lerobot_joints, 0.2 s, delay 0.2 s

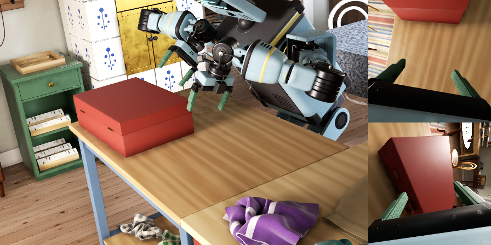R joints 146 28 -87 139 65 -102 17, 452 -89 204, 77 -1 -64, 64 0 77, 110. L joints 128 61 -71 113 101 -85 -38, 512 241 178, 24 -34 -91, -97 0 -26, 110. Torso joints 283. Base. Camera 1334 1637 791, -43 -82 -38, -86 50 -11
{"right_j1.pos": 146.5, "right_j2.pos": 28.4, "right_j3.pos": -86.5, "right_j4.pos": 138.5, "right_j5.pos": 65.5, "right_j6.pos": -102.4, "right_j7.pos": 17.0, "right_grip.pos": 100, "left_j1.pos": 128.1, "left_j2.pos": 60.7, "left_j3.pos": -70.6, "left_j4.pos": 113.1, "left_j5.pos": 100.5, "left_j6.pos": -85.3, "left_j7.pos": -38.3, "left_grip.pos": 100, "t1.pos": 282.8, "forward.pos": 0.0, "left.pos": 0.0, "turn_left.pos": 0.0}

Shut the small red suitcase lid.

{"right_j1.pos": 146.7, "right_j2.pos": 28.2, "right_j3.pos": -86.3, "right_j4.pos": 139.0, "right_j5.pos": 65.8, "right_j6.pos": -102.8, "right_j7.pos": 17.6, "right_grip.pos": 100, "left_j1.pos": 128.2, "left_j2.pos": 61.0, "left_j3.pos": -70.5, "left_j4.pos": 113.7, "left_j5.pos": 100.7, "left_j6.pos": -85.3, "left_j7.pos": -38.0, "left_grip.pos": 100, "t1.pos": 282.8, "forward.pos": -35.2, "left.pos": 0.0, "turn_left.pos": 0.0}
